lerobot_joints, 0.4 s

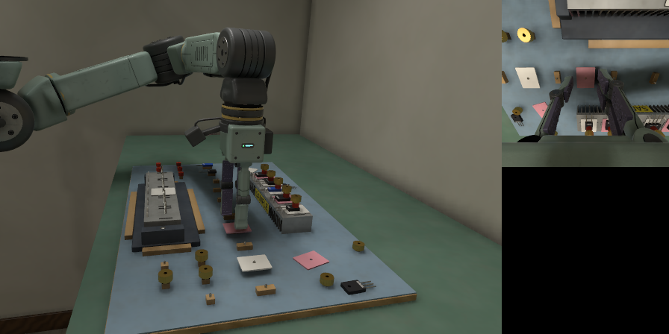R joints -7 107 83 108 71 91 100, 524 -352 52, -1 0 -100, 38 93 0, 42. Torso joints 570. Base. Camera 214 -783 292, 58 76 -29, 80 -60 5
{"j1.pos": -6.9, "j2.pos": 107.4, "j3.pos": 83.1, "j4.pos": 107.9, "j5.pos": 70.9, "j6.pos": 91.1, "j7.pos": 99.8, "grip.pos": 35, "t1.pos": 570.0, "forward.pos": 0.0, "left.pos": 0.0, "turn_left.pos": 0.0}

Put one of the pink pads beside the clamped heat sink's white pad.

{"j1.pos": -6.8, "j2.pos": 106.8, "j3.pos": 84.2, "j4.pos": 108.7, "j5.pos": 71.9, "j6.pos": 90.0, "j7.pos": 98.6, "grip.pos": 35, "t1.pos": 570.0, "forward.pos": -0.2, "left.pos": 0.0, "turn_left.pos": 0.0}
